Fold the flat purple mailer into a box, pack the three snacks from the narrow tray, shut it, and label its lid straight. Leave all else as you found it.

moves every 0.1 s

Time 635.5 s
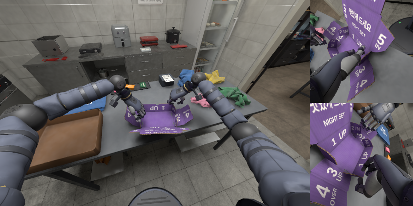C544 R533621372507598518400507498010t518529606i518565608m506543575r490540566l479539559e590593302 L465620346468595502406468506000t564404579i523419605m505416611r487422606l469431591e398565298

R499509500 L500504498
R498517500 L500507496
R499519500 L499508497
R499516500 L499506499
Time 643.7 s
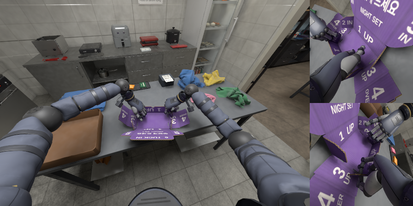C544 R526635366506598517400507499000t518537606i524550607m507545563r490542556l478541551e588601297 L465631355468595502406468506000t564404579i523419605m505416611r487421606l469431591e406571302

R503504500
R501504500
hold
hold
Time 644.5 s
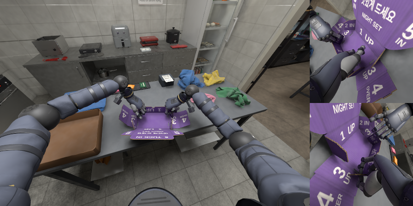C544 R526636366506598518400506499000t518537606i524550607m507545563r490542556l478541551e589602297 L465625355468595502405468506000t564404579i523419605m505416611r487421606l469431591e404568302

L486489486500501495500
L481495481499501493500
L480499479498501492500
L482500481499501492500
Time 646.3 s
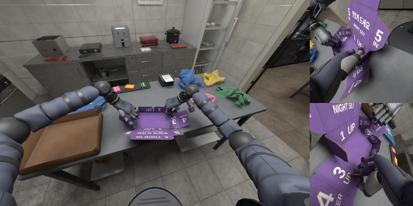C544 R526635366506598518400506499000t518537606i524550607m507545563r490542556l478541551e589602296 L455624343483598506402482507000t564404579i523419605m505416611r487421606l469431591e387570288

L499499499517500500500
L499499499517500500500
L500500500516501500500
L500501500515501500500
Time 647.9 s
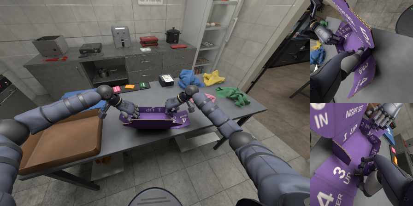C544 R526636366506598518400507499000t518537606i524550607m507545563r490542556l478541551e589602296 L457627350480595523402479504000t564404579i523421605m505416611r487421606l469431591e387571288

hold
hold
L502505503497500502500
L504507506494500503500
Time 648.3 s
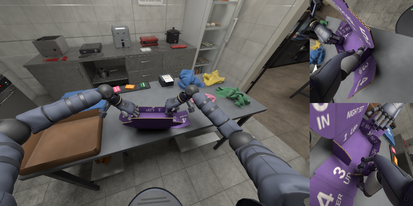C544 R526636366506598518400507499000t518537606i524550607m507545563r490542556l478541551e589602297 L457627351479596521402478504000t564404579i523420605m505416611r487421606l469431591e388571289

L505508507492500503500
L504509507492500503500
L503509506493500503500
L502509505493500503500
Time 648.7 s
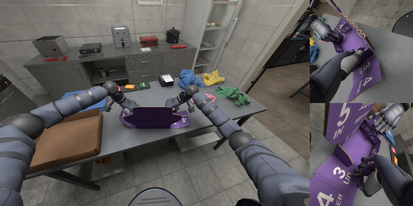C544 R526636366506598518400507499000t518537606i524550607m507545563r490542556l478541551e589602297 L458629354477597510403477506000t564404579i523419605m505416611r487421606l469431591e395572295

L501509505493501503500
L500509504494501503500
L499509502
L498509501498500502500i501499501
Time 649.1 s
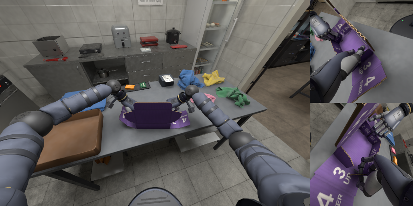C544 R526636366506598518400507499000t518537606i524550607m507545563r490542556l478541551e588602297 L459630355476597504403476508000t564404579i523419605m505416611r488423604l469431591e399572298

Lr498498502
L498508501r498497503
Rt502507496i496495497
Rt501502499i498498499
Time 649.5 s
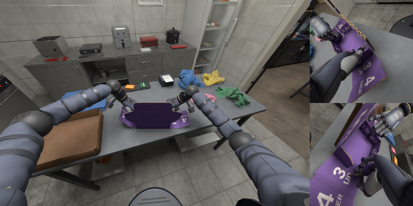C544 R526636366506598518400507499000t518537606i523551607m507545563r490542556l478541551e589602297 L459630355477597504403476508000t564404579i523419605m505416611r488423605l469431591e399572298

Rt500499500i501500500 Lr498497503
Rt501498500i504500499 Li501499501r497497503
Rt501496501i503502500
Rt501495501i503504500
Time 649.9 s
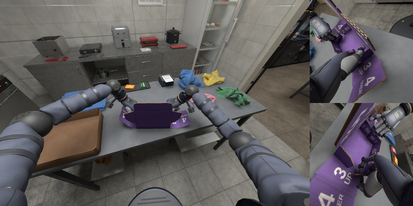C544 R526636366507598518400507499000t517534606i525552607m507545563r490542556l478541551e588602297 L459630355477597504403477509000t564404579i523419605m505416611r487422606l469431591e399572298

Rt500492500i500512501m500499505r500500504l500500503
Rt500496500i496512501m500499506r500499505l500499503
Ri494509501m500500506r500498510l501498506
Ri494504500m500500504r500499507l500499504 Li500499500
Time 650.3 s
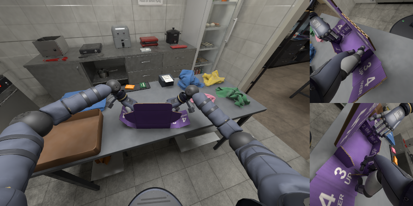C544 R526636366507598518400507499011t518529607i523564608m507544567r490541561l478540554e589602297 L459630355477597504403477509000t564404579i524419605m505416611r486421606l469431591e399572298

Ri496501500m499500504r500500507l500500503
Rm499500505r500500506l500500502
Ri498500500m499500506
R499502503m500500507
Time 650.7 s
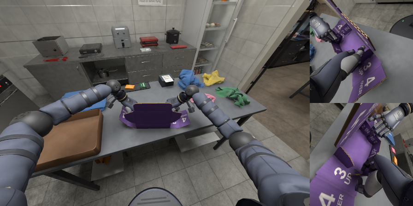C544 R526636366506598518400507499010t518529607i518565608m506543570r490540570l478540558e589602297 L459630355477597504403477509000t564404579i523419605m505416611r486421606l469431591e399572298

R499501502499499499500m500501508r500500502l501499501 Lr499498502
R496501498500493497500m500501509r500500497
R493501494501487496500m500502508r500500496 Li500500501
R490501493501485496500 Li500500501
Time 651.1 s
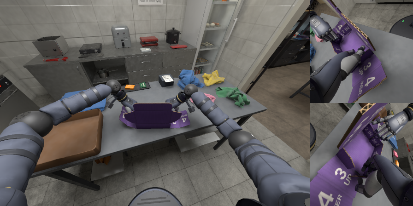C544 R525635364508598520401510489011t518529607i518565608m506544579r490540568l479539559e588601298 L459630355477597504403477509000t564404579i523419605m505416611r487421606l469431591e399572298

R488500494500485496500m500500499r500500498 Li501500500r498499501
R486501495500486497500 Li500499500
R485501497500487498500t500501499
R484502499499487497500m500499498 Li500499500
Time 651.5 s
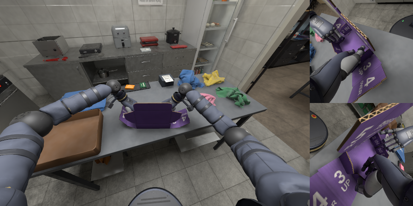C544 R519635361508597522406515468011t518528607i518565608m506544578r490540567l479539559e583599301 L459630355477597504403476509000t564404579i523420605m505416611r487422605l469431591e399572298

R486500502500488497500m500499498 L497509502
R495495501500495499500m500499498
R505489501500503501500m500500498
R509484502499509502500 Li501499501r498498502
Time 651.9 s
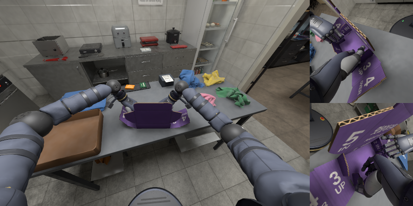C544 R517632361508597523409517461010t518529606i518565608m506543576r490540567l479539559e582598304 L459630355477597504403477509000t564404579i523420604m505416611r487422605l469431591e399572298

R510480502499512503500
R514476502497514503500m500500499 Lr499498503
R518474500494514504500 Li501498501
R521473499491513505500
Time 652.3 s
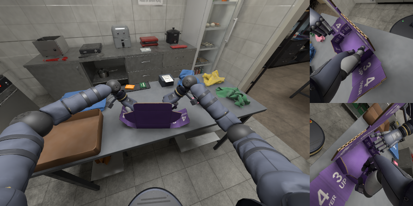C544 R523621361507598517403511479010t518529606i518565608m506543575r490540567l479539559e587596302 L459630355477597504403477509000t564404579i523420605m505416611r487422606l469431591e399572298

R523473498490512505500e517490498
R523473498490512505500 Lr498498502
R522475498491511505500
R513485499494507503500
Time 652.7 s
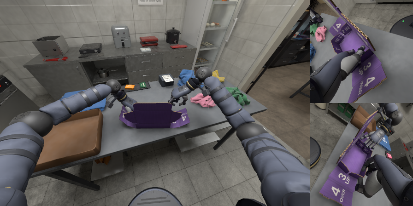C544 R533609358501600502400501496010t518529606i518565608m506543575r490540567l479539559e594592301 L459630355477597504403477509000t564404579i523419605m505416611r487422606l469431591e399572298

R504496501
hold
hold
hold
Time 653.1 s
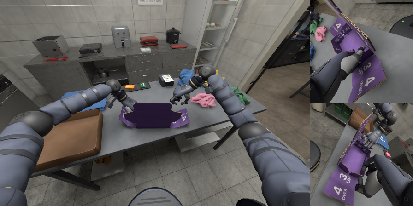C544 R534607358500600500400500499010t518529606i518565608m506543575r490540567l479539559e595591301 L459630355477597504403477509000t564404579i523419605m505416611r487422606l469431591e399572298

hold
R500502503
R499503503
Li500499501
Lr498497502
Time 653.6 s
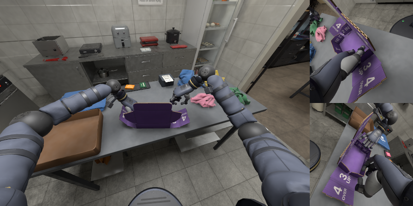C544 R534608358500600500400500499010t518529606i518565608m506543575r490540567l479539559e595591301 L459630355477597504403477509000t564404579i523419605m505416611r487422606l469431591e399572298

R500501502
hold
hold
Lr498498501
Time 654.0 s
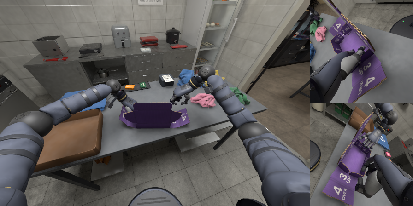C544 R534608358500600500400500498010t518529606i518565608m506543575r490540567l479539559e595591301 L459630355477597504403477509000t564404579i523419605m505416611r487421606l469431591e399572298

Li501500501
Rt500497504i499503505m500500503
Rt500488513i498515514m499503519 Lr498499502
Rt501473518i503529517m498524541 Lr498500502
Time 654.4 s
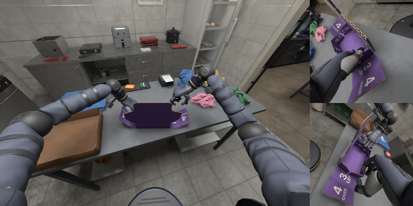C544 R534608358500600500400500499021t518523614i516575619m506543586r490540567l479539559e595591301 L459630355477597504403477509000t564404579i523421605m505416611r487421606l469431591e399572298

Rt500465513i504534510m499547546 Li501498501
Rt498473505i505522503m500559531
Rt497484500i505511499m502539511
Rt497493499i504504499m502522500
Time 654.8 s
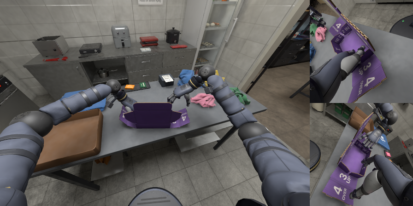C544 R534608358500600500400500499096t516490624i522604625m506601626r490540567l479539559e595591301 L459630355477597504403477509000t564404579i523420605m505416611r487422606l469431591e399572298

Rt499496499 Lr499499502
hold
R502501502t500504501i500495501m500496500 Li501498500
R517501501500500504500t500513501i500485501m500487500 L497509501499499503500
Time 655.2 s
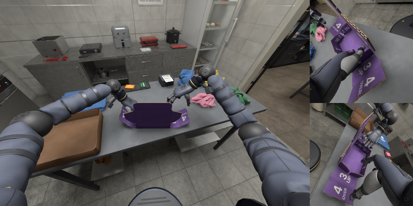C544 R535608358499600500400499498096t515490624i524602625m506604625r490540567l479539559e595591301 L459630355477597504403477509000t564404579i523420605m505416611r487423606l469431591e399572298

R534500500500500509500t500516501i500485501 L497510501501499503500i501498500
R543500500499500511500t500513500i500488500m500487500 L498510500502499503500r498497502
R544501500499500511500t500511500i500489500m500487501 L499510500502499503500
R543501500499500510500t500506500i500495500m500488500 L498510500502499503500
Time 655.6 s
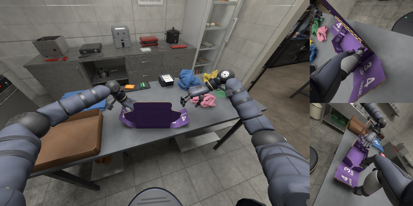C544 R553608357483599500401483499063t515507624i524585626m506586625r490540567l479539559e604592293 L459630356477597510403476507000t564404579i523420604m505416611r487422606l469431591e397572297

R542502500500500510500t500507500i500495500m500495500 L496510500502500503500
R535510500500500509500t500502500i499500500 Le500497501
R526520500499500506500t500506500i500497500m500499500r500500498 Li501498502
R514527501499500503500t499500500i500499500m500499500r500500499
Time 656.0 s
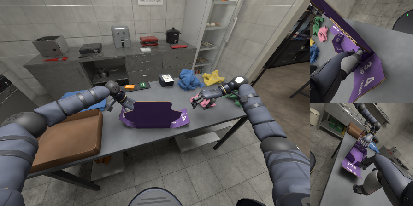C544 R567613357471596500404471499055t515513624i524582626m506582625r490540566l479539559e609593287 L459630356477597512403476506000t564404579i523419605m505416611r486421606l469431591e396571296

R503531501t500505500i500497500m500496500r500500499
R498532502t500501500m500498500r500500501 Li501499501
R497532502t500505500i500497500m500498500r499500500
R498532501t500499500i500499500m500501500r500500501 Lr499499502
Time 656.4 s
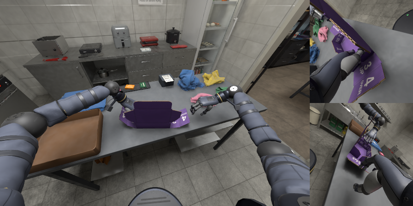C544 R567627357471596499404471499049t515516624i524580626m506580625r490540566l479539559e608598285 L459630356477597512403476506000t564404579i523420605m505416611r486421606l469431591e396571296

R497531501 Li502499501
R490519502500500500500i500501500
R482503502
R480489501
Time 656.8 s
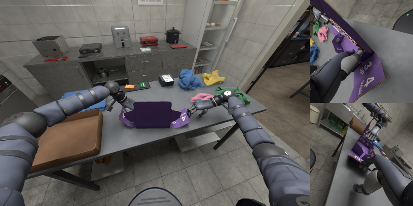C544 R562632357471596500404471499051t515514624i524580626m506579625r490540567l479539559e605601284 L459630356477597512403476506000t564404579i523420605m505416611r487422606l469431591e396571296

R481482500 Lr499499501
R479481501e499496504
R475483502e497497506
R473486501500500501500 Li502498501
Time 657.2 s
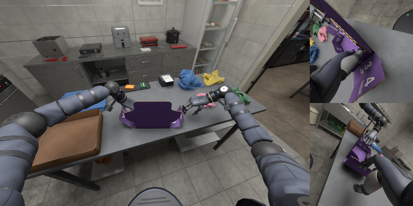C544 R552624357471596500404471499051t515514624i524580626m506579625r490540567l479539559e604600286 L459630356477597512403476506000t564404579i523420605m505417611r486422606l469431591e396571296

R472487501500500503500m500503501 Lr500498501
R471488501500500504500 Lm500499501
R471490501500500504500m500503501 Li500498500
R471494501499500504500 L498510499m500499501
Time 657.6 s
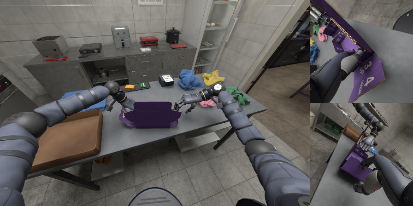C544 R539618356465594500406465499052t515514624i524580626m506581626r490540567l479539559e600602288 L459630356477597512403476506000t564404579i523420605m505416611r487422606l469431591e396571296

R470497502499500505500
R469501502500500504500 Li501498501
R470506501500500504500
R472512501500500506500m500500499 Lr499499502
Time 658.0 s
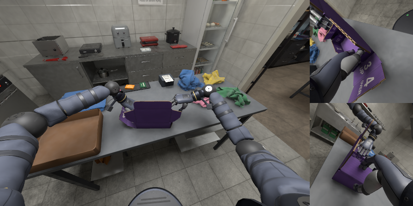C544 R526619356459591499409459499052t515514624i524580626m506582626r490540567l479539559e594606290 L459630356477597512403476506000t564404579i523420604m505416611r487421606l469431591e396571296

R476518501500500508500 Lm499499500
R484521501500500509500 Li502498502
R492521501500500508500m500499500
R496515501500500505500
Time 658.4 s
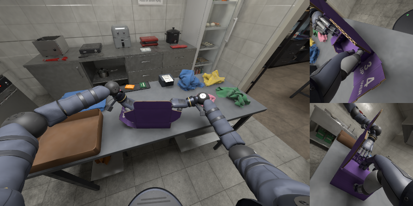C544 R520627356448585499415448499052t515514624i524580626m506581625r490540567l479539559e588611287 L459630356477597512403476506000t564404579i523420605m505415611r487421606l469431591e396571296

hold
hold
Rm500500501 Lr498499501
Rt500503500i500497500 Li502499501m500500499
R500503502500500497500t500512500i500488500
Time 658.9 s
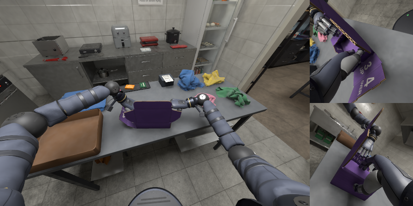C544 R519627356447585500415447499051t515514624i524580626m506581625r490540567l479539559e588612287 L459630356477597512403476506000t564404579i523420605m504415611r487421606l469431591e396571296

R500504502500500493500i500488500 Lm500501500
R500504502500500492500t500504500i500499500m500499500
R499504502499500492500t500504499i499499499m500496499r500500499 Lr499499501
R500505501500500492500t500504499r500500497l500501498
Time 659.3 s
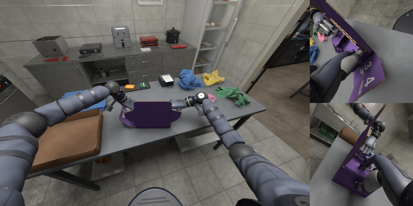C544 R520628356456590499410456499042t515520625i524576626m506580625r490540566l479539559e589610289 L459630356477597512403476506000t564404579i523420605m504416611r487422606l469431591e396571296

R500505501500500492500t500506499i500494499m500494499
R500504502500500492500t500504499i500494499r500500497 Li502498501
R500504502500500492500r500501498l500500498 Lm501499500
R500504502500500492500t500504500i499495500m500497500r500501498
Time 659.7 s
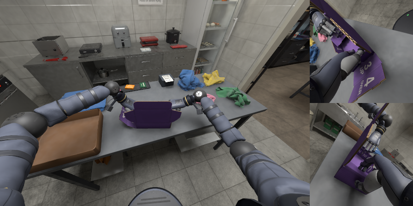C544 R521630356468595500405468498034t515524624i524573625m506574625r490540563l479540557e589608290 L459630356477597512403476506000t564404579i523420605m505416611r487422606l469431591e396571296

R500504502500500492500t500503500 Lr499500501
R500504501500500492500t500503500i500496500
R501504501500500492500t500504499i500495499m500498500
Rm500497500 Lm499500500r499499501
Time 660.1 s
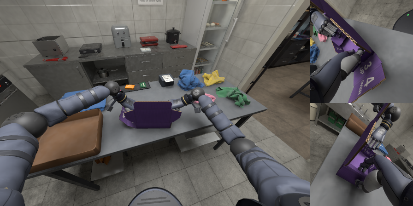C544 R521631356479598500402479498029t515527624i524569625m506572625r490541562l479539556e590606292 L459630356477597512403476506000t564404579i523420605m505416611r487422606l469431591e396571296

R500502502500500498500 Li501497501
hold
Rt500502500i500496500
hold
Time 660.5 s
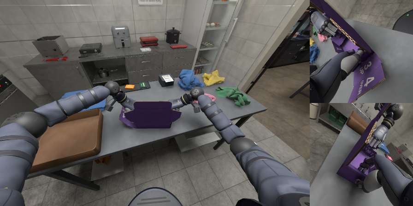C544 R522631356481598500402481498027t515528623i524569625m506570625r490541562l479539556e590606293 L459630356477597512403476506000t564404579i523419605m505416611r486422606l469431591e396571296

Rt500503500m500498500
R501502502499500499500i499495499 Lm500500501
R502503501499500498500t500504500m500498500 Li502499501
R502504501m500497499 Lr500499502
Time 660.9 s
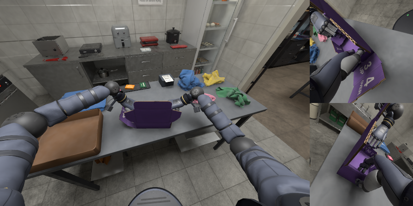C544 R522631356482598500402482499025t515529624i524569625m506569625r490541562l479539556e590606293 L459630356477597512403476506000t564404579i523419605m505416611r487422606l469431591e396571296

R503503502i499494499
R504503502 Lm499500501
hold
Lr499498501
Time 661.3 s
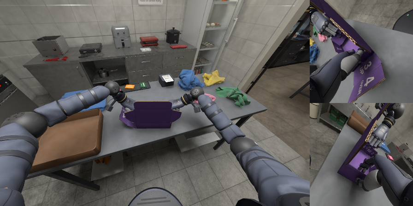C544 R522632356483598500402483498023t515531624i524569626m506569625r490541562l479539556e590606293 L459630356477597512403476506000t564404579i523420605m505416611r487422606l469431591e396571296

Rt500501499i500495499m500498499
Lm499499500
hold
hold
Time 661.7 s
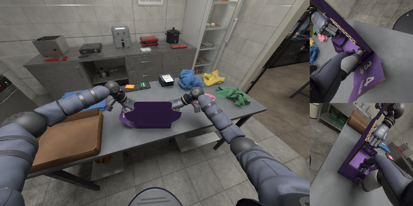C544 R523632356483598500402483498023t516532623i524569626m506569625r490541562l479539556e590606293 L459630356477597512403476506000t564404579i523420605m505416611r487422606l469431591e396571296

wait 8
Li501498501
hold
hold
hold
hold
Lm500501500
hold
hold
Lr499499501
Li502498501
hold
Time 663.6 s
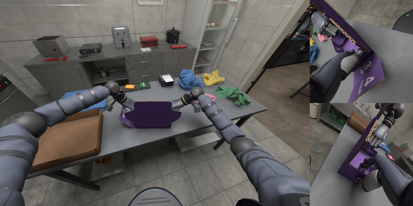C544 R523632356483598500402483498022t516532623i524569626m506569625r490541562l479539556e590606293 L459630356477597512403476506000t564404579i523420605m505417611r487422606l469431591e396571296

Lm500500501
hold
Lm500499501
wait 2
R501502501
R499503501
R499504501
R499504501t500502500m500498500
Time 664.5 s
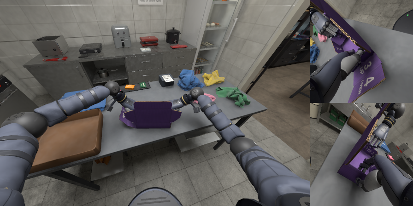C544 R522632356483598500402483499021t516532623i524568625m506568624r490541562l479539556e590606293 L459630356477597512403476506000t564404579i523420605m505416611r487422606l469431591e396571296

Rt500503500i499496499m500498500r500500499
R499503502t500505499i499496499m500498500l500501499 Lm500499500
Rt500506499i499495499m500497500r499500498 Li502499501r499498502
Rt500507498i500495499l500501498
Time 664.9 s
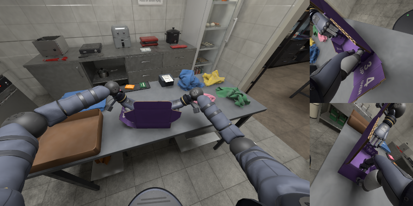C544 R522633356483599499402483499018t516533623i523566625m506566624r490541561l478540555e589606293 L459630356477597512403476506000t564404579i523420605m505416611r487422606l469431591e396571296

Rt501508498i500494499m500497499r500501498
Rt501510498i499493499m500496499r500501498
Rt501511497m500495499l501500499
Rt501512496i499492498m499495498r500501498l501501499
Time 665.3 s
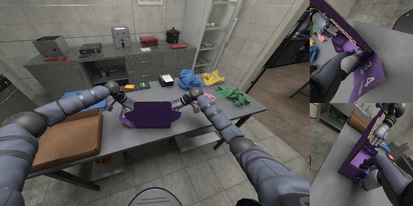C544 R522633356483599500401483499016t516534623i523565625m507565624r490542559l478541553e589606293 L459630356477597512403476506000t564404579i523420605m505416611r487422606l469431591e396571296

Rt501514495i499491498m499494498l500501498 Li501498501
Rt501515495i499490498m499493498r500501498 Lr499499501
hold
hold
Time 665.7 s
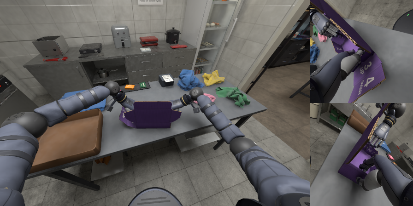C544 R522633356483599499401483499015t516534623i524564626m506564625r490543557l478542552e589606293 L459630356477597512403476506000t564404579i523420605m505416611r487422606l469431591e396571296

hold
Rt501516495i499491497 Li502498501
R500501501
hold
R500502502 Li501497501m500500501
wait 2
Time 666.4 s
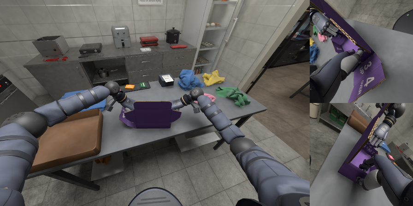C544 R522633356483598499402483499014t515535623i524564626m506564625r490543556l478542551e589606293 L459630356477597512403476506000t564404579i523419605m505416611r487422606l469431591e396571296

hold
hold
R501501502500500498500 Li502499501
R502500502500500495500
R501503502500500491500
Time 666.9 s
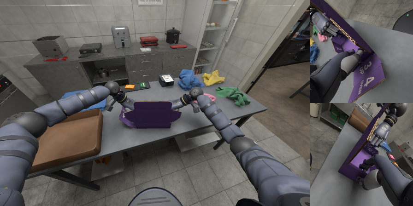C544 R523633356486599500401486498014t515536623i524565626m506565625r490543556l478542551e590605293 L459630356477597512403476506000t564404579i523419605m505416611r487422606l469431591e396571296

R500506502500500489500i498489497m500492497r500500499l500500499
R501509502500500489500
R501513502500500491500
R501516502500500493500 Lm500499500
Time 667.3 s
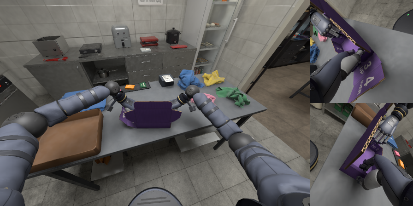C544 R523634357500600500400500498010t516538622i523563625m506563624r490543556l478542551e588603297 L459630356477597512403476506000t564404579i523420605m505416611r487421606l469431591e396571297

R502519502499500494500
R502519502499500495500
R503520501499500496500
hold
